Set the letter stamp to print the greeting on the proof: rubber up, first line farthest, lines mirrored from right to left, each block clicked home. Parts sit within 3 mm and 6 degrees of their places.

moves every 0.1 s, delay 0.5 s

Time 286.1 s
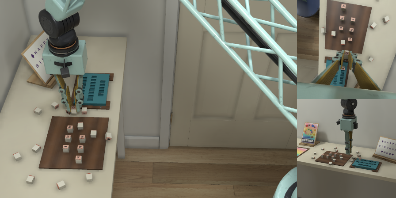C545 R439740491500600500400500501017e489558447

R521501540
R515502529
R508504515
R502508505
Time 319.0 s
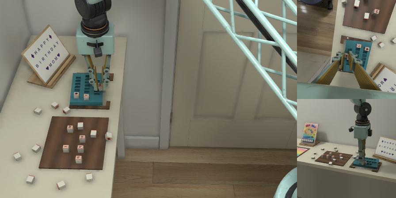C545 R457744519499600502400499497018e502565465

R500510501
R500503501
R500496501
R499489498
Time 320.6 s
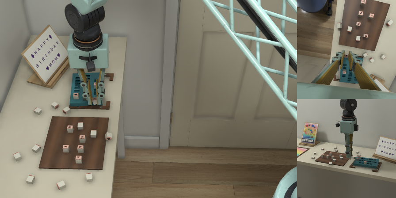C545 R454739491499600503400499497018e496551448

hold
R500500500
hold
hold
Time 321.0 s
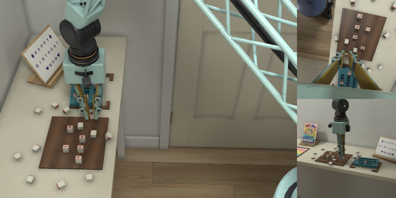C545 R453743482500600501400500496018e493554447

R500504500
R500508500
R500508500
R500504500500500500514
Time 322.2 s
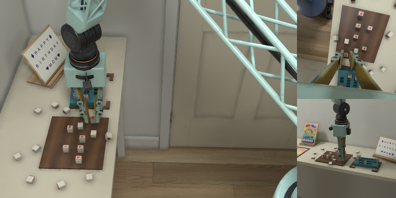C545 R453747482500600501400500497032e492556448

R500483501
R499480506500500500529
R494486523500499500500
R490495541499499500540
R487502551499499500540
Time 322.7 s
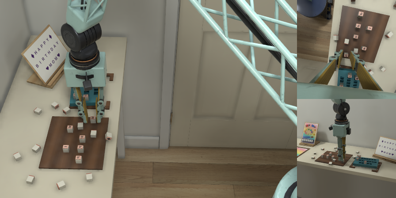C545 R454745482500600501400500497032e493554447

R487504552500498500540
R487504551501498500540
R488506551501499501540
R489509545502499501540
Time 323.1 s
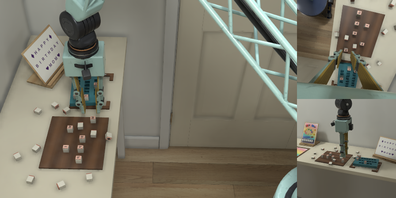C545 R451739491500600501400500496051e496553449

R491513537502499501500
R494516521
R498516507
R499510500
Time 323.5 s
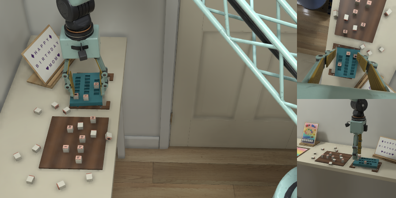C545 R447740511501600499400501493101e497562457

R500507499
hold
R500502499
hold
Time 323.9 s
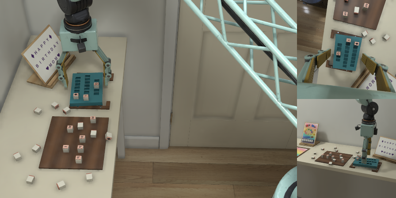C545 R444746524501600498400501492134e496573465

hold
hold
R500503501500500500497
R500506501
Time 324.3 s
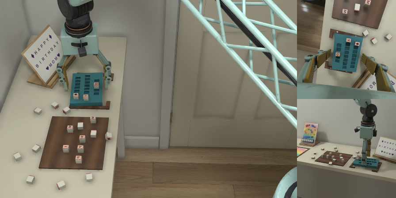C545 R444748523500600500400500492134e496575466

R500506501
hold
hold
R500500500500500500477
hold
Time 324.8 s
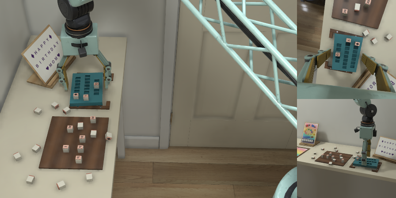C545 R444749524500600500400500492131e495576466

hold
hold
hold
R500498500
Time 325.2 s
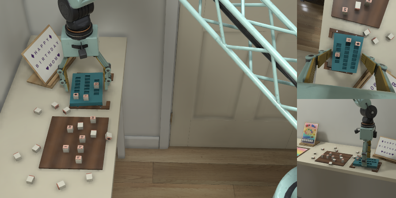C545 R444750524500600500400500492128e495576466

R500496500
R501495501
R503495501500501500500
R506497502500503500500
R507498503500505500500
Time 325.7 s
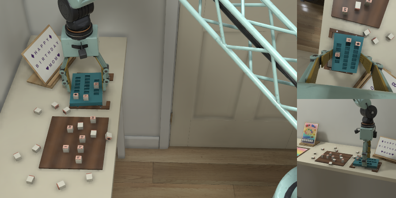C545 R444750524500600500400500492116e495576466

R507498503500505500500
R507498502500504500500
R505499501
R503499501500501500500
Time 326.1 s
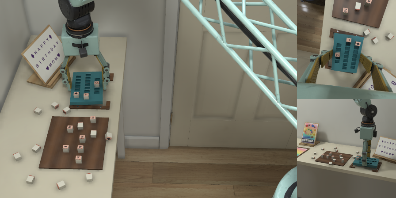C545 R445749524500600500400500494116e496575466

hold
hold
hold
hold
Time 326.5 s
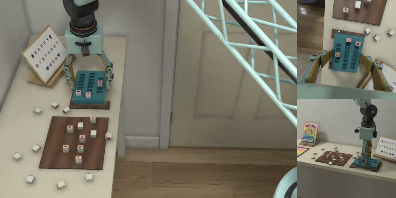C545 R448749525499600500400499500116e498574467

R500501499501501501500
R501502499502501502500
R501503499502500503500
R501502500501500502500
R501501499
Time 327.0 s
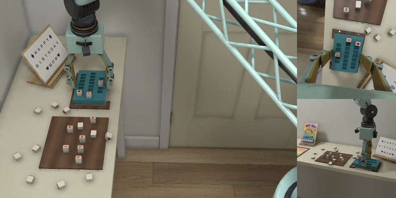C545 R448749525500600500400500501116e498574467

R502500498
R502499498
R502499499
R501500499499500499500
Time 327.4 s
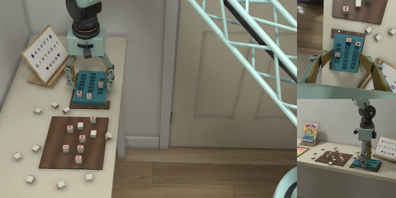C545 R448750525497600503400497501116e499573467

R500502500498500497500
R500503500
R500503500499500498500
R500502500
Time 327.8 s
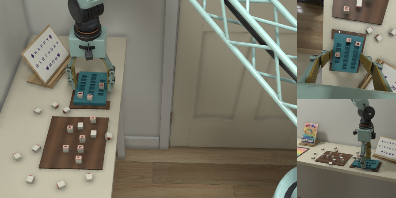C545 R449750524496600503400496501116e499572467

R500502500
R500502500
R500503500
hold
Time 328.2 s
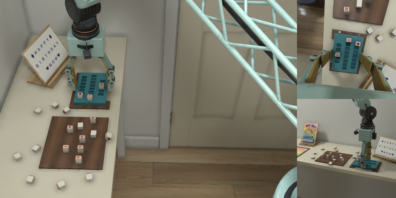C545 R449751524500600500400500501116e498575468

hold
R500501500
R500501500500500500514
hold
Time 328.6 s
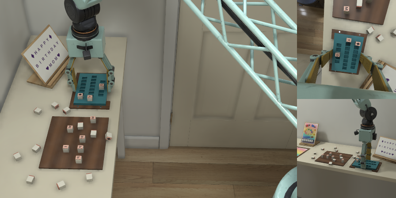C545 R449752525500600500400500501116e497576468

hold
hold
R500499500
R500494500
R500488499500500500497
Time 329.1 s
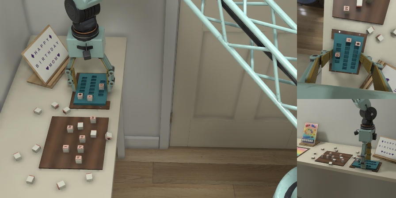C545 R448752525500600500400500501120e498576468

R500481497
R501478491500500500472
R503483476500499500500
R506491460500498500460
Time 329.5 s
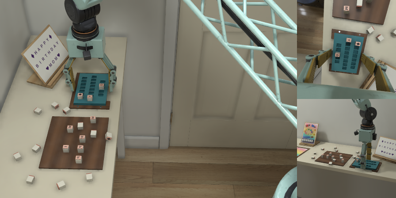C545 R448752525500600500400500501130e497576468

R506497453500498500473
R506497452499498499463
R506497453499498499500
R506498453498498499460
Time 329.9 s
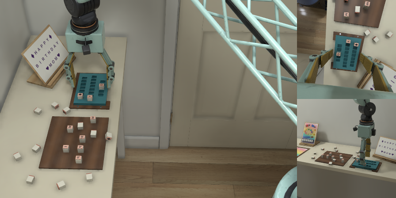C545 R449744522499600501400499501111e499570465

R506498454498498499473
R505500458498498499500
R503504472
R502508488498499499500
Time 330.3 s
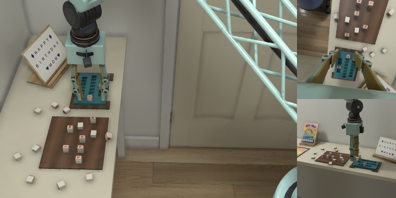C545 R451742502499600502400499498061e497559456

R500509498
R500506500
R500502500
R500501501
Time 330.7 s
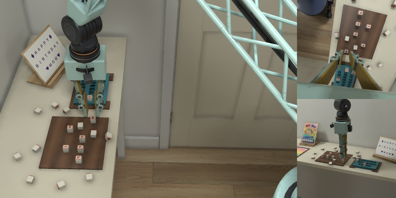C545 R454742483499600502400499495027e494552447

hold
hold
R500503500500499500500
R500507500
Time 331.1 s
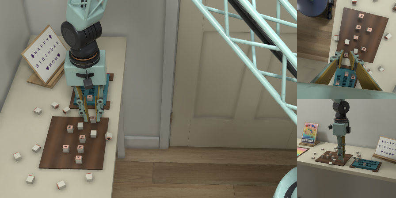C545 R454745482500600500400500495027e493554447

R500509501500499500500
R500508501
R500506500
hold
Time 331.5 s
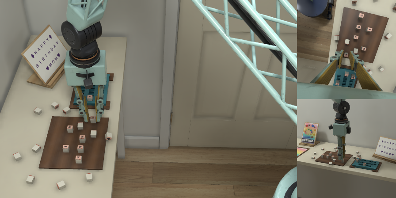C545 R454745482500600500400500494027e493555447

hold
R500500500500500500483
hold
hold
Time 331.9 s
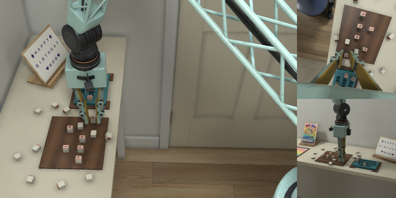C545 R454748482500600500400500493027e492557448

hold
R501499500
R501494500
R500488501
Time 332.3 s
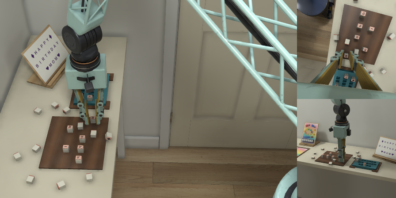C545 R454749482500600500400500493020e491557449

R500481506
R501478515500501500500
R503484530500502500500
R504495541500503500500
R504502548500503500500
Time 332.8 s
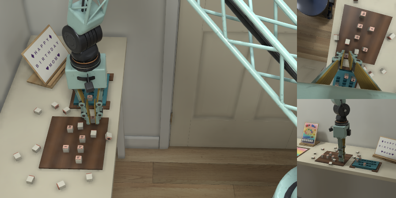C545 R454748482500600500400500493017e492557448

R504502548500503500500
R505500547501503500500
R505502544502503500500
R503502532
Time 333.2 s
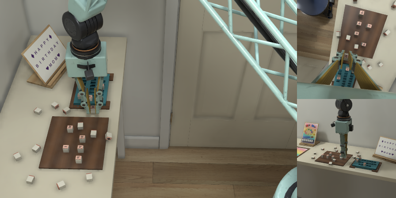C545 R455740491500600500400500495017e498553452

R502504518
R500508506
R500509501
R500508499
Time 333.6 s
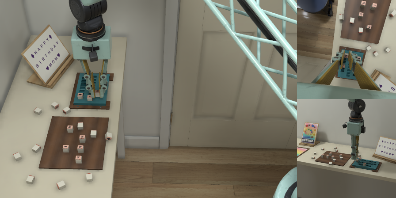C545 R457740511500600498400500500017e503561462

R500506500
R499504500
R499503500
hold
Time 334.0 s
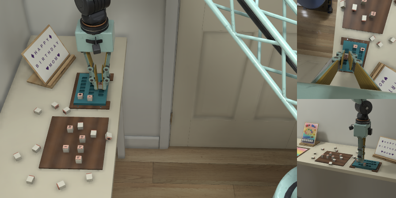C545 R457742518500600499400500500017e503563465

hold
hold
R500502499500501500500
R500503500
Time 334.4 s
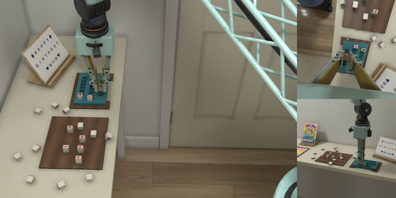C545 R457745518500600500400500500017e502565465

R500504500
R500503500
hold
R500501499
R501501499
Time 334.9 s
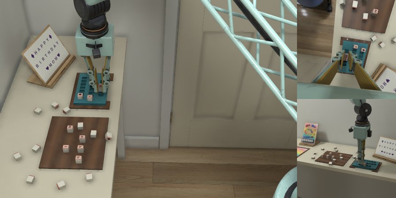C545 R457745518500600500400500501017e502565465

R501501500
R501503500
R500505500
R499510500
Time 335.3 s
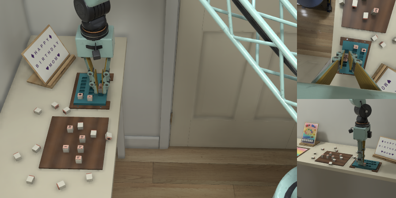C545 R457747518500600500400500501017e502566465

R499511500
R500511499
hold
hold
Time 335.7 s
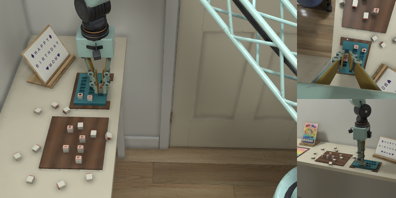C545 R458747518500600500400500501017e502567466

R500507500
R500504500499500500510
R500503500499500500505
hold
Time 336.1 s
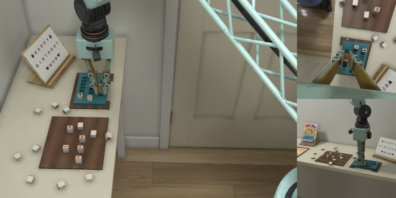C545 R457748518500600501400500501017e501567466

hold
R499500500
R499495500
R500490500
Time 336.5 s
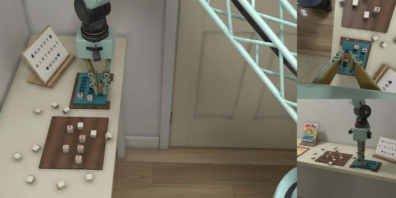C545 R457748518500600501400500501017e502567466

R500483500
R499479499500501500500
R492481494501506500500
R484486488503511500503
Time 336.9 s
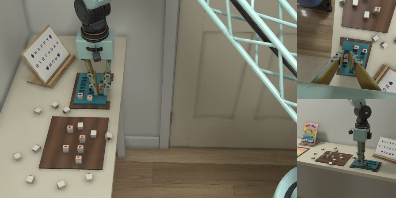C545 R457748518500600500400500501022e501567466

R478493483503515499503
R477498481504517499503
R475499481504517499500
R475499481504517499500
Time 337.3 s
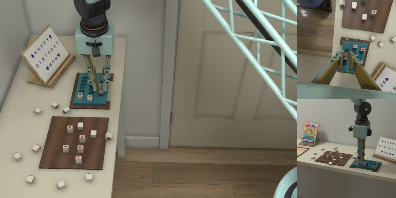C545 R457741518500600501400500503022e503561463

R475500482504518498500
R475500481504518498500
R475500480504518498500
R476500481503517498500
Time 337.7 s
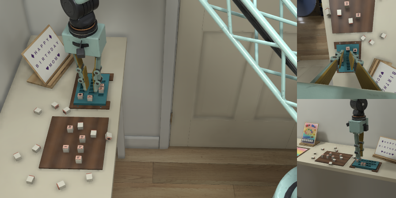C545 R449738512501600505403500523025e497559457

R477505482503516498500
R480509484503514498500
R488512490502509499500
R496512497
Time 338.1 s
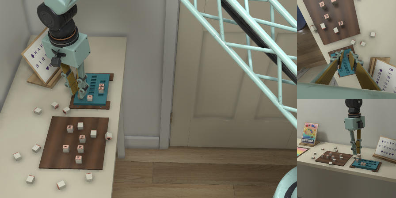C545 R437738503506599511414500550025e486561446

R500510501
R500506501
R500503500
hold
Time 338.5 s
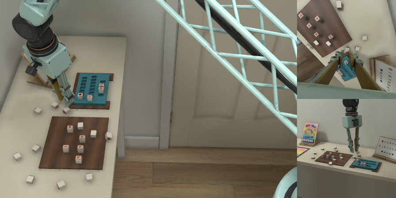C545 R428740496512598513426500567025e479565441

hold
hold
R500508500500499500500
R500515501500498500500
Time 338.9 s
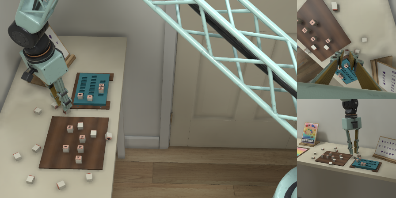C545 R427744495512598513428500569025e477569441

R500516501500498500500
R500510501
R499505500
R499503500
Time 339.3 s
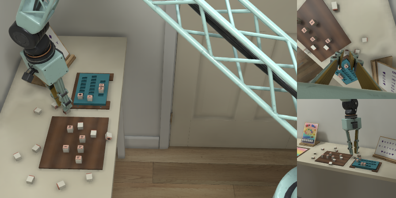C545 R427745495512598513427500569025e477570441

R500501500
R500500500500500500484
hold
hold
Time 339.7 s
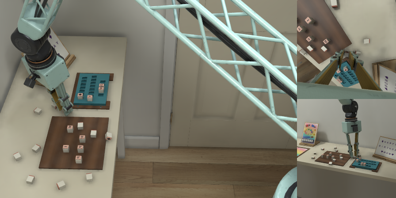C545 R427750495512598513426500567025e476573442

hold
hold
hold
R500499500
R500493500
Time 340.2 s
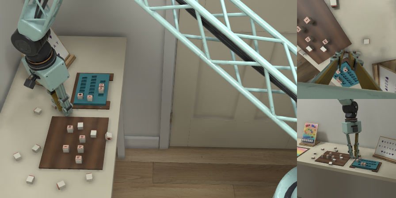C545 R427751495512598513426500567022e475574442

R501486500499500501500
R503477499497499502500
R506475499494499504500
R510484498490498508500
R513495497486497511500
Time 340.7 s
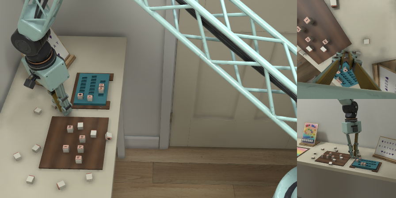C545 R427750495512598513426500567017e476573442

R515502498484496512500
R514501498483496512500
R514501498483497513500
R515502497483497513500
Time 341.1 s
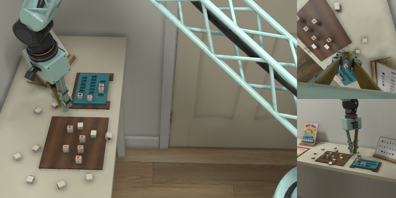C545 R429741495507599509425499566017e482564444

R515502497483496513500
R514502497482496513500
R515501497482496512500
R515501497482496512500
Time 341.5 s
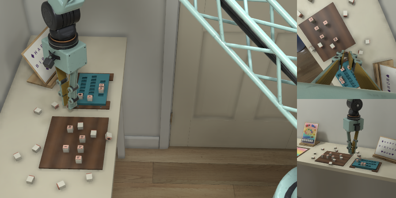C545 R434741494493599492422500563017e491562453

R515501497482496512500
R515502497481497512500
R515502497481497512500
R515502497481496512500
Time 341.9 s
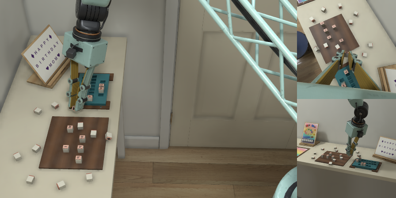C545 R440742492478593469419500558017e502567466

R516502497481496511500
R516502497481496510500
R515506496482497510500
R513512497483497509500
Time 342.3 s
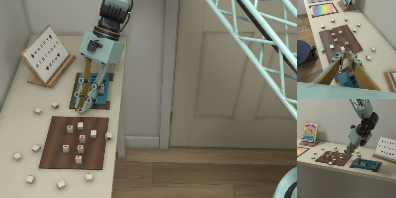C545 R447742491465576444415500553017e514582484

R509515498488498506500
R504516499
R501511499
hold
